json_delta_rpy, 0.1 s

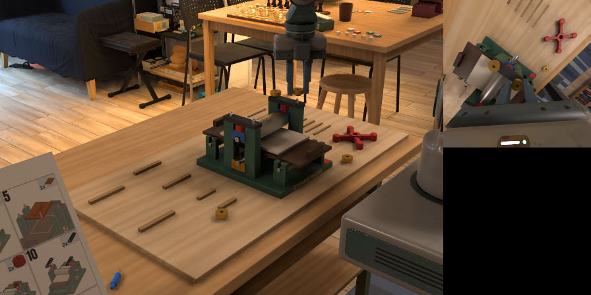R 472 -85 190, -1 1 -100, -73 -68 0, 25. Base. Camera -227 935 615, 61 -67 -42, -74 -67 -2

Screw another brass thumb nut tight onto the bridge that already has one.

{"arm": {"position": {"x": -0.1, "y": 0.2, "z": -0.4}, "grip": 0.00}}
